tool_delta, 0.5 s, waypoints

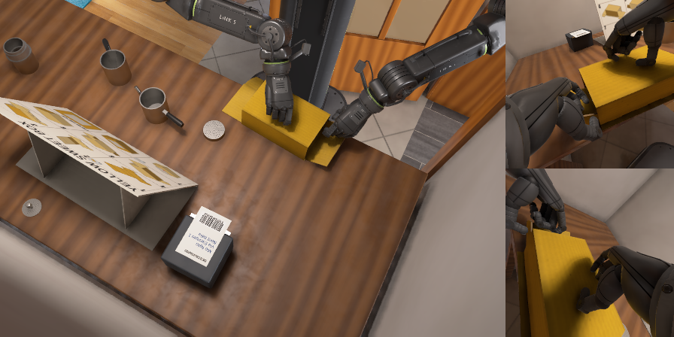R 99 908 561, 2 99 -11, 15 -12 -98, 20, tips 13 15 90, 14 60 91, 5 36 63, -8 34 56, -17 33 50. L 219 934 553, -38 88 28, 54 -3 84, 16, tips 14 -19 91, 14 -60 92, 6 -36 62, -9 -34 55, -18 -33 50. Base. Camera 1758, 2 91 42, 100 -3 0

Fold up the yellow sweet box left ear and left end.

R500498506499500500506t503493501i500500500m500500500r500500500l500500499 L507499476500500500501t501501500i500500500m500500500r500500499l501500499 B500500500
